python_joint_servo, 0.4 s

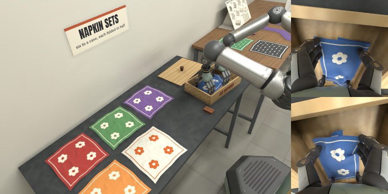R joints 109 10 -128 84 -58 22 -12, 580 -77 28, -1 0 -100, -100 7 1, 97, tips 0 -58 145, 23 56 146, 0 56 146, -23 56 147. L joints 108 14 -126 86 -60 20 -18, 580 95 28, -1 0 -100, 100 2 -1, 97, tips 0 58 145, 23 -56 147, 0 -56 147, -23 -57 147. Torso joints 651. Base. Camera -99 1053 934, 63 -44 -64, -62 -78 -9
right.servo_j([1.906, 0.180, -2.226, 1.472, -1.013, 0.387, -0.208])
right.gripper.move(0.097)
right.move_thumb(0.000, -0.058, 0.145)
right.move_index(0.023, 0.056, 0.146)
right.move_middle(0.000, 0.056, 0.146)
right.move_ring(-0.023, 0.056, 0.147)
left.servo_j([1.889, 0.241, -2.192, 1.493, -1.049, 0.352, -0.307])
left.gripper.move(0.097)
left.move_thumb(0.000, 0.058, 0.145)
left.move_index(0.023, -0.056, 0.147)
left.move_middle(0.000, -0.056, 0.147)
left.move_ring(-0.023, -0.057, 0.147)
torso.move(0.651)
base.move(0.000, 0.000, 0.000)

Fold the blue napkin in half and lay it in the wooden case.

right.servo_j([1.880, 0.184, -2.220, 1.413, -1.033, 0.398, -0.319])
right.move_thumb(0.000, -0.058, 0.144)
right.move_index(0.023, 0.055, 0.147)
left.servo_j([1.877, 0.221, -2.204, 1.431, -1.045, 0.372, -0.340])
left.gripper.move(0.096)
left.move_index(0.023, -0.055, 0.147)
left.move_ring(-0.023, -0.056, 0.147)
torso.move(0.653)
